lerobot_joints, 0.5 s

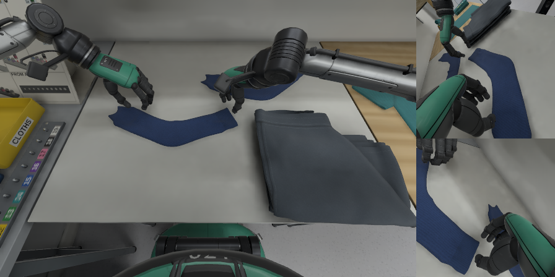R joints 87 49 -83 121 53 -67 50, 489 -64 849, -2 -1 -100, 89 45 -2, 33, tips 15 23 124, 21 71 125, 4 71 125, -12 68 122, -28 71 110. L joints 84 63 -76 98 114 -72 -64, 487 207 848, -2 1 -100, 4 100 1, 33, tips 15 -26 123, 21 -72 125, 4 -75 125, -13 -74 122, -28 -76 110. Torso joints 183. Base. Head 0 48. Camera 162 0 1210, 51 0 -86, 0 -100 0
{"right_j1.pos": 86.7, "right_j2.pos": 49.4, "right_j3.pos": -82.8, "right_j4.pos": 121.4, "right_j5.pos": 53.0, "right_j6.pos": -66.6, "right_j7.pos": 49.7, "right_grip.pos": 34, "right_thumb_x.pos": 14.8, "right_thumb_y.pos": 22.9, "right_thumb_z.pos": 124.3, "right_index_x.pos": 21.3, "right_index_y.pos": 70.6, "right_index_z.pos": 125.2, "right_middle_x.pos": 4.1, "right_middle_y.pos": 70.5, "right_middle_z.pos": 125.2, "right_ring_x.pos": -12.4, "right_ring_y.pos": 68.5, "right_ring_z.pos": 121.8, "right_little_x.pos": -28.0, "right_little_y.pos": 70.8, "right_little_z.pos": 109.6, "left_j1.pos": 83.7, "left_j2.pos": 62.7, "left_j3.pos": -75.7, "left_j4.pos": 97.6, "left_j5.pos": 114.5, "left_j6.pos": -72.1, "left_j7.pos": -63.6, "left_grip.pos": 34, "left_thumb_x.pos": 15.5, "left_thumb_y.pos": -26.0, "left_thumb_z.pos": 123.1, "left_index_x.pos": 20.9, "left_index_y.pos": -71.9, "left_index_z.pos": 125.0, "left_middle_x.pos": 3.8, "left_middle_y.pos": -75.3, "left_middle_z.pos": 125.0, "left_ring_x.pos": -12.5, "left_ring_y.pos": -73.6, "left_ring_z.pos": 122.1, "left_little_x.pos": -28.0, "left_little_y.pos": -76.1, "left_little_z.pos": 109.7, "t1.pos": 182.6, "forward.pos": 0.0, "left.pos": 0.0, "turn_left.pos": 0.0, "pan.pos": -0.1, "tilt.pos": 48.0}

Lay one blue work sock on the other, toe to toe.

{"right_j1.pos": 86.6, "right_j2.pos": 50.2, "right_j3.pos": -82.5, "right_j4.pos": 120.2, "right_j5.pos": 53.8, "right_j6.pos": -65.3, "right_j7.pos": 47.6, "right_grip.pos": 37, "right_thumb_x.pos": 14.9, "right_thumb_y.pos": 21.3, "right_thumb_z.pos": 123.9, "right_index_x.pos": 21.3, "right_index_y.pos": 72.3, "right_index_z.pos": 124.9, "right_middle_x.pos": 4.1, "right_middle_y.pos": 72.1, "right_middle_z.pos": 124.9, "right_ring_x.pos": -12.4, "right_ring_y.pos": 72.6, "right_ring_z.pos": 121.7, "right_little_x.pos": -27.9, "right_little_y.pos": 74.9, "right_little_z.pos": 109.5, "left_j1.pos": 83.8, "left_j2.pos": 61.7, "left_j3.pos": -75.8, "left_j4.pos": 97.7, "left_j5.pos": 113.0, "left_j6.pos": -70.1, "left_j7.pos": -60.4, "left_grip.pos": 45, "left_thumb_x.pos": 14.8, "left_thumb_y.pos": -18.0, "left_thumb_z.pos": 124.1, "left_index_x.pos": 20.9, "left_index_y.pos": -76.1, "left_index_z.pos": 125.4, "left_middle_x.pos": 3.8, "left_middle_y.pos": -76.4, "left_middle_z.pos": 125.3, "left_ring_x.pos": -12.5, "left_ring_y.pos": -76.7, "left_ring_z.pos": 122.1, "left_little_x.pos": -28.0, "left_little_y.pos": -77.8, "left_little_z.pos": 109.7, "t1.pos": 182.7, "forward.pos": 0.2, "left.pos": 0.1, "turn_left.pos": 0.0, "pan.pos": 0.0, "tilt.pos": 48.0}
